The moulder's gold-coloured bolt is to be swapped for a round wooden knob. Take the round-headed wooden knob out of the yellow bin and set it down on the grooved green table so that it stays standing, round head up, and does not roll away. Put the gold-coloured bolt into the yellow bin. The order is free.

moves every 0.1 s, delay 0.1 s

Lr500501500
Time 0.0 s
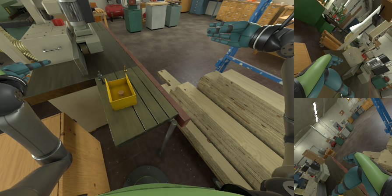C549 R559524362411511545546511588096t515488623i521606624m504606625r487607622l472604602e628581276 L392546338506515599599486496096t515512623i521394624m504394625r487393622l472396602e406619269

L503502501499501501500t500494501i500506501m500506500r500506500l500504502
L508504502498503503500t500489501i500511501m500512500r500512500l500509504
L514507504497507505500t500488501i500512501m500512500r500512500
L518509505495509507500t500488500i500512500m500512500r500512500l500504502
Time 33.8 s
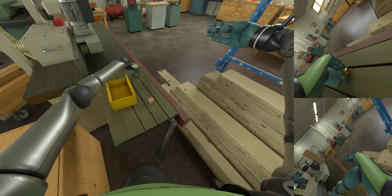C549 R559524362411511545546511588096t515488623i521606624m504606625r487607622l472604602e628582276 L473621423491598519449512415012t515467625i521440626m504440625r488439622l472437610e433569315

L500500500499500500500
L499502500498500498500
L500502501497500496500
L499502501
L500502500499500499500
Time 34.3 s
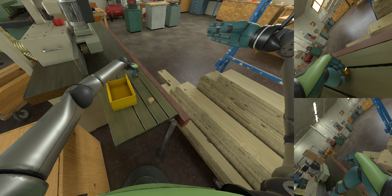C549 R559524362411511545546511588096t515488623i521606624m504606625r487607622l472604602e628582276 L473621423494598517450512414012t515467625i521440626m504440625r488439622l472437610e435568315

Lt500500499
Lt500495500i500505500m500504500r500503500l500504500
Lt500494500i500507500m500501500r500505500l500506500
Lt500499500i500508500r500505500l500506500
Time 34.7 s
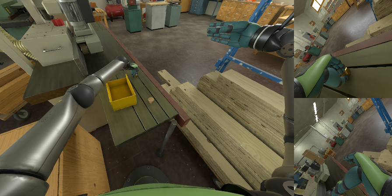C549 R559524362411511545546511588096t515488623i521606624m504606625r487607622l472604602e628581276 L473621423495599516450511414011t515466625i521441626m504440626r488440622l472438610e436568315

Lt500495498i500504498m500502499r500507500l501507500
Lt501491497i499505497m500504498r500506500
Lt502486496i499506497m500505499r500502499
Lt501485496m500504499r500503499
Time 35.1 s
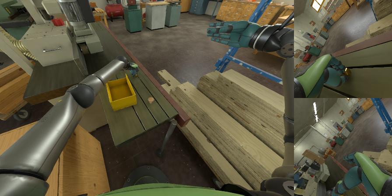C549 R559524362411511545546511588096t515488623i521606624m504606625r487607622l472604602e628582276 L473621423495599516450511414008t515466625i521444626m504441625r487446622l473447610e436568315

Li500508498
L500501500i500508497r501502499
L500498500i499509497r501502499
L500495500
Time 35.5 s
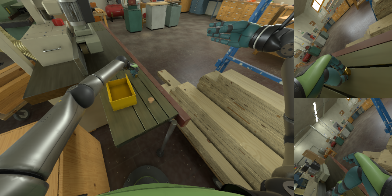C549 R559524362411511545546511588096t515488623i521606624m504606625r487607622l472604602e628582276 L473621423495599516450511414007t516465625i521443626m504442626r487447622l473448610e436568315

L500489500
L500484499
L499481498
L499482498
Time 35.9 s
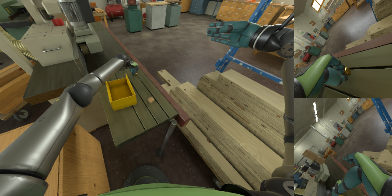C549 R559524362411511545546511588096t515488623i521606624m504606625r487607622l472604602e628581276 L474617422495599516450511414007t516465625i521443626m504442626r488447622l473448610e434567316

L500489499
Lt499487496r500501500
hold
hold
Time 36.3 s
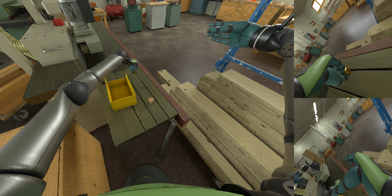C549 R559524362411511545546511588096t515488623i521606624m504606625r487607622l472604602e628582276 L473612422495599516450511414007t515465625i521443626m504442626r488447622l473448610e431565316

L500491499
L499480497e491488501
L495470491500498500500
L492467483499497500500
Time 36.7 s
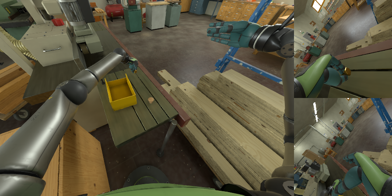C549 R559524362411511545546511588096t515488623i521606624m504606625r487607622l472604602e628581276 L473608421495599516450511414007t515465625i521443626m504442626r487447622l473448610e429563316

L487468471499495500500
L484474461499492500500
L480481454499490500500e450490481
L479489452498489500500
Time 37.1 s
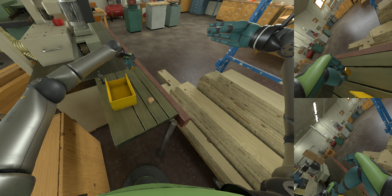C549 R559524362411511545546511588096t515488623i521606624m504606625r487607622l472604602e628582275 L468595409494599515457511410007t515465625i521444626m504442626r487447622l473448610e411558311

L479497451498488500500
L480505452498489500500
L482518456497489500500
L484530463497490500500e478511482
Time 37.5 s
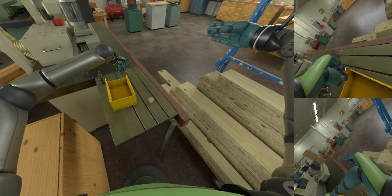C549 R559524362411511545546511588096t515488623i521606624m504606625r487607622l472604602e628582276 L460593390492599513471510405007t515465625i521444626m504442626r487447622l473448610e393557301

L489540474498492500500e486514486
L494542484499494500500
L497539492499496500500
L499532497499499500500
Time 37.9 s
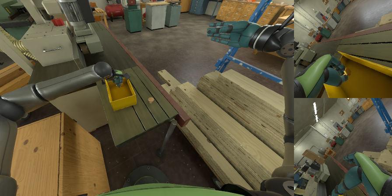C549 R559524362411511545546511588096t515488623i521606624m504606625r487607622l472604602e628582276 L454606376491599509484507402007t515465625i521444626m504442626r487447622l473448610e386563295

L500523500
L501514500
L501507500
hold
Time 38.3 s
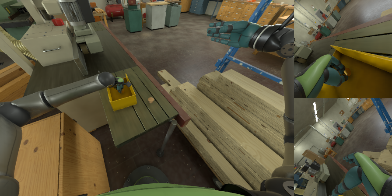C549 R559524362411511545546511588096t515488623i521606624m504606625r487607622l472604602e628581276 L454619375491599508486506401007t515465625i521444626m504442626r487447622l473448610e386568294

hold
L499499500
Lt499487495i500508497r500502499
L500501500
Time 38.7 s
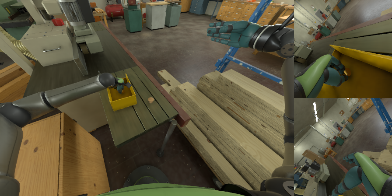C549 R559524362411511545546511588096t515488623i521606624m504606625r487607622l472604602e628581276 L453620375490599508486506401007t515465625i521444626m504442626r487447622l473448610e386569294

L500502500
L500503500
L500503500
L500500500
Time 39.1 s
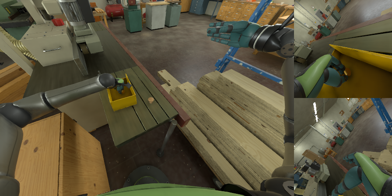C549 R559524362411511545546511588096t515488623i521606624m504606625r487607622l472604602e628581276 L454620375490599508486507401007t515465625i521444626m504442626r487447622l473448610e386569294

hold
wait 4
Lt499487496i500507498m500503499
Lt499494498i500503499m500501499r500501500
Lt500501500i499500500m501500500r500499500
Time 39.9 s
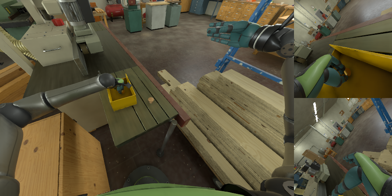C549 R559524362411511545546511588096t515488623i521606624m504606625r487607622l472604602e628582276 L454620375490599508486506401007t515465625i521444626m504442626r487447622l473448610e386569294

Li500499500m500499500l500499500
Lt500501500i500498500m500498500r500498500l500498500
Lt500502500i500498500m500497500r500497500l500497500
Lt500503500i500497500m500497500r500496500l500496500
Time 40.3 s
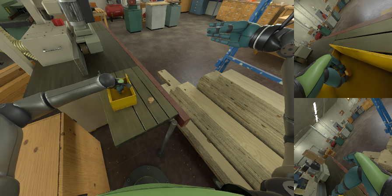C549 R559524362411511545546511588096t515488623i521606624m504606625r487607622l472604602e628581276 L454620375490599508486506401011t515467625i521442626m504441626r487446622l473447610e386569294

Lt500507500i500490500m500492500r500489500l500487500
Lt500507500i500490500m500492500
Li500493499r500491500
Lm500498500r500494500l500493500
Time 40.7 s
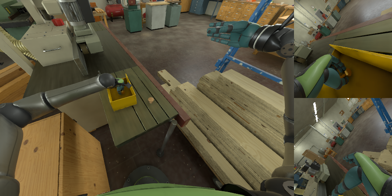C549 R559524362411511545546511588096t515488623i521606624m504606625r487607622l472604602e628582276 L454620375490599508486506401025t514473625i521433626m504433626r487436622l473435610e386569294

hold
Lt501500500
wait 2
L500499500
L500491499
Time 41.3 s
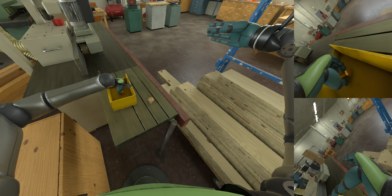C549 R559524362411511545546511588096t515488623i521606624m504606625r487607622l472604602e628582276 L454620375490599508486506401030t515475625i521431625m504431626r487430622l473428610e386569294

L500482498
L500471494
L500463489t500502500i500498500m500498500r500498500l500498500
L499456483t500508500i500493500m500492500r500493500l500493500
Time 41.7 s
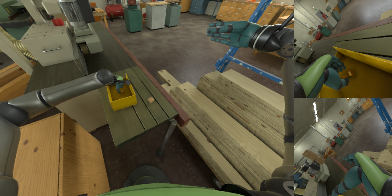C549 R559524362411511545546511588096t515488623i521606624m504606625r487607622l472604602e628581276 L454613374491599508486507401030t515475625i521431625m504431626r487430622l473428610e385566294

L498454478t500513500i500487500m500487500r500488500l500488500e489477494
L498454476t500516500i500484500m500484500r500484500l500484499e489476494
L498457475t500517500i500483500m500484500r501484500l500486498e491479493
L498465477t500518500i500483500m500483500r500483500l500488496
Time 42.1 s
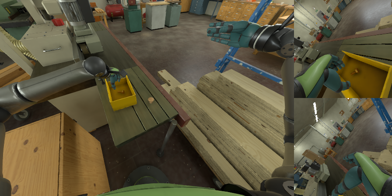C549 R559524362411511545546511588096t515488623i521606624m504606625r487607622l472604602e628581276 L453593365491599509486507401055t515488625i521418625m504417626r487417622l472414610e381557291

L499472481t500517498i500487500m500483499r500486500l500488494
L499479486t500512498i500491499m500487499r500487500l500490495
L499486491i500493498l499493497
L500493495i500496499l499495497
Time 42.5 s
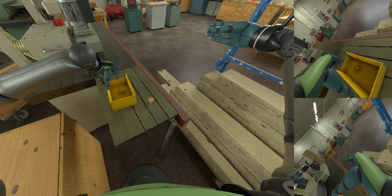C549 R559524362411511545546511588096t515488623i521606624m504606625r487607622l472604602e628582276 L452580356490599508486507401096t515509624i521399625m504396625r487397622l473401605e378551289

L500498499
hold
Ll500500501
hold
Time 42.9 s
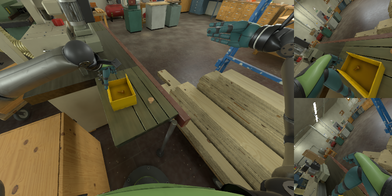C549 R559524362411511545546511588096t515488623i521606624m504606625r487607622l472604602e628581276 L452578355490599508486506401096t515512623i521394624m504394625r487393622l472396602e378551289

Ll501500500
Ll500499499
hold
hold
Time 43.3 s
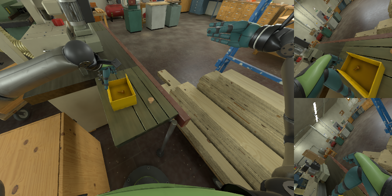C549 R559524362411511545546511588096t515488623i521606624m504606625r487607622l472604602e628582276 L452578355490599508486506401096t515512623i521394624m504394625r487393622l473397603e378551289

hold
hold
hold
hold
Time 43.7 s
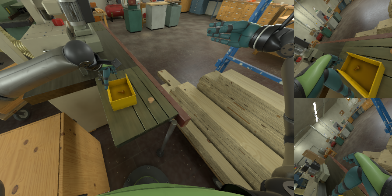C549 R559524362411511545546511588096t515488623i521606624m504606625r487607622l472604602e628582276 L452578355490599508486506401096t515512623i521394624m504394625r487393622l473399604e378551289

hold
hold
hold
hold
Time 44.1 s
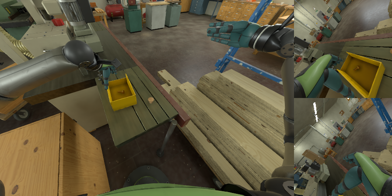C549 R559524362411511545546511588096t515488623i521606624m504606625r487607622l472604602e628582276 L452578355490599508486506401096t515512623i521394624m504394625r487393622l473399604e378551289

done
